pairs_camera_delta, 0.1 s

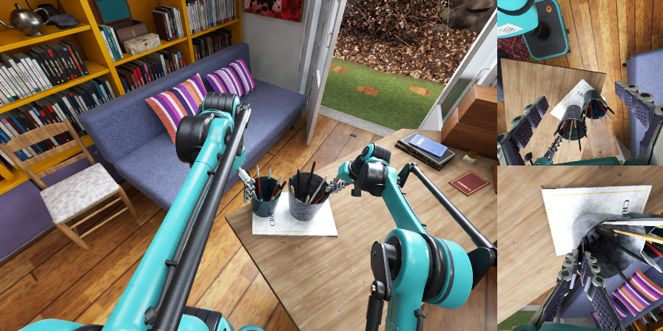R 335 95 937, -24 48 84, -92 -39 -3, 8. L -54 66 650, 0 70 72, -81 -43 41, 116. Camera 1701, 0 -69 -72

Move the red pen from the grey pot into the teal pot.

R: position x=+0 y=-5 z=-5 rotation rx=+0.1 ry=+0.0 rz=+0.0 grip=-8 | L: position x=+0 y=+0 z=+0 rotation rx=+0.1 ry=+0.0 rz=+0.0
